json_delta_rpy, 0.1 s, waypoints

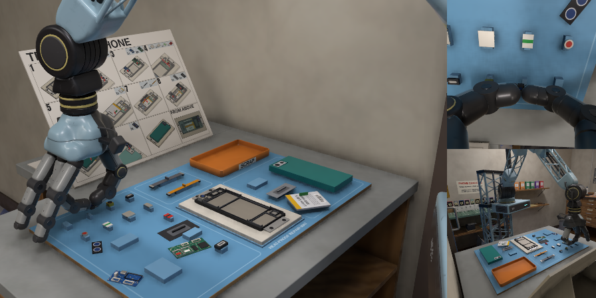R 718 -214 895, 0 0 -100, 36 93 0, 1, tips 0 -14 158, 30 112 167, 0 10 160, -30 112 167. Camera 226 430 1308, 33 -87 -37, -94 -35 0

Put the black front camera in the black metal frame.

{"arm": {"position": {"x": -79.1, "y": -64.4, "z": 10.7}, "rotation": {"roll": -0.6, "pitch": 0.3, "yaw": 0.0}, "thumb": {"thumb_x": 0.0, "thumb_y": 2.7, "thumb_z": -1.9}, "index": {"index_x": 0.0, "index_y": -1.3, "index_z": 0.8}, "middle": {"middle_x": 0.0, "middle_y": -3.5, "middle_z": -2.3}, "ring": {"ring_x": 0.0, "ring_y": -1.3, "ring_z": 0.8}}}
